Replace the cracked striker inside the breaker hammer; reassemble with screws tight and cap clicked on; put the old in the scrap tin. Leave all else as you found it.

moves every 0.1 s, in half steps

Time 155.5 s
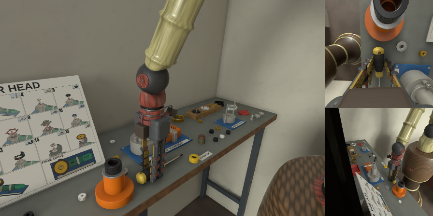C521 R492594373500600500426500568033e537435343

hold
hold
hold
hold
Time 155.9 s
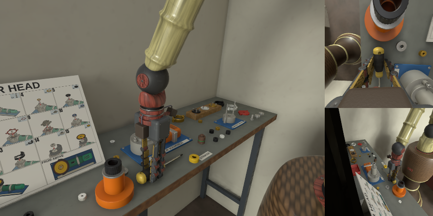C521 R492594373500600500427500568032e537435343

R503476500
R503452500
R503426500
R500414500499500501500
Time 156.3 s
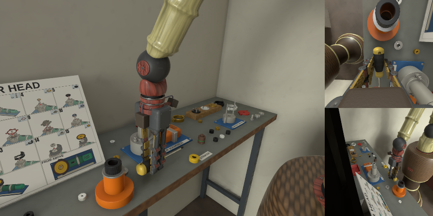C521 R492586373500600500426499568032e541430340

R494404506496500504500
R490398513489500509500
R482392521482500516500
R473388527475500523500
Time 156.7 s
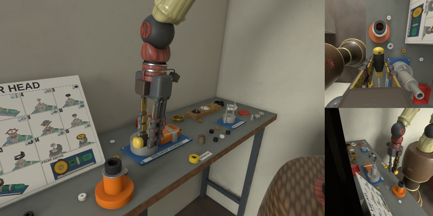C521 R489564375492599492427499568032e552421336

R466388534468500527500
R460388540462500533500
R456390544460498537500
R456392544460498537500
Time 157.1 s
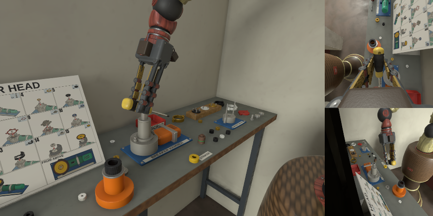C521 R481542383471590468426500568032e558419341

R456398544460500537500
R459408541460500537500
R463422537465500535500
R469438531470500530500
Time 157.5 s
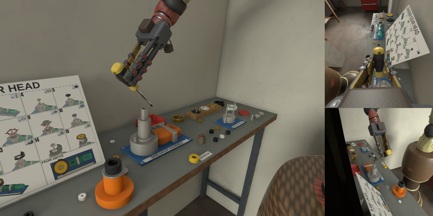C521 R473525391452570447426500567032e558422352

R477458523477502523500
R483474514483502514500
R492486506492500509500
hold
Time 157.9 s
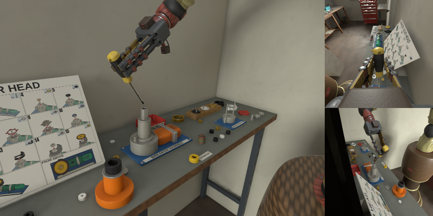C521 R470521394446560441426500567032e557426358

hold
hold
hold
hold
R499498496
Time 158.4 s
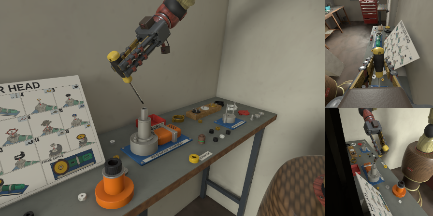C521 R470521394446560441426499568032e557426358

hold
hold
R503496497
hold
hold
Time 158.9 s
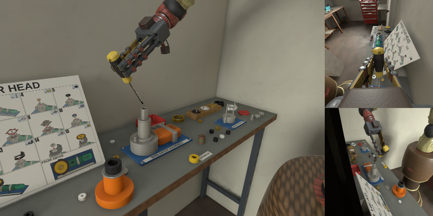C521 R470521394446560441426499568032e557426358

R501510504500500500507
R503522508
R504530510
R509528508
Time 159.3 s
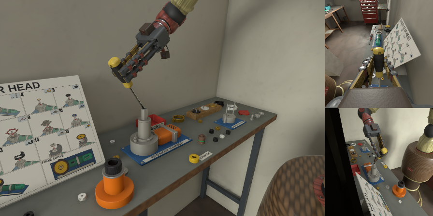C521 R470526396446560441426500567032e555428361

R508520506
R508512503
R504504499
R503500500501500499500
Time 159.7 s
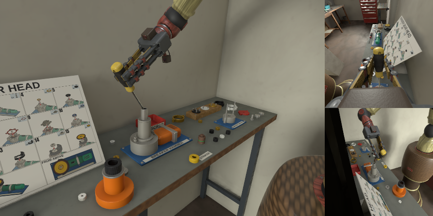C521 R471529397446560441426500568032e555429362

R506494503508500491500
R511486508516500484500
R517478511525500477500
R521476516531500474500
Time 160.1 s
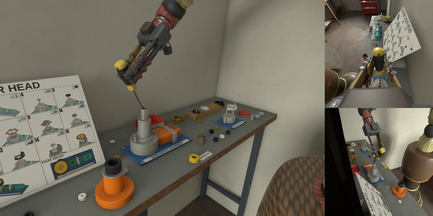C521 R474527399453572449426500568032e556426358

R521476518532500473500
R521480518531500472500
R521482518532500470500
R523482520532500470500
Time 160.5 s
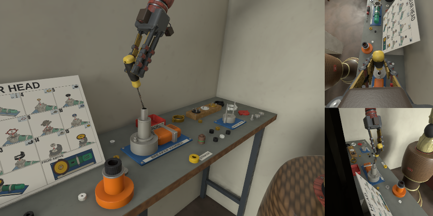C521 R478523403469589467426500568031e558420350

R524486518532500470500
R523486520531500472500
R523490520531500472500
R524492521531500472490
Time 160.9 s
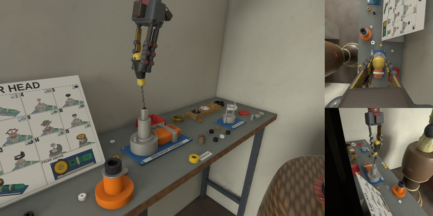C521 R482522407488598487427500568031e557417344

R521494518528500474500
R518488513523496480500
R508464503514474489500
R496442490507448496500
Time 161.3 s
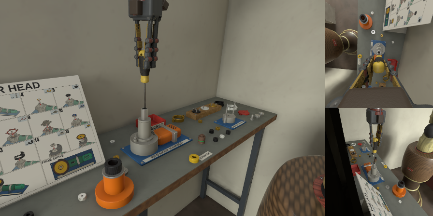C521 R484517409499600500419500559031e557416340

R473460465501434499500
R456506445500432500500
R462562453500432500500
R482594479500434500500
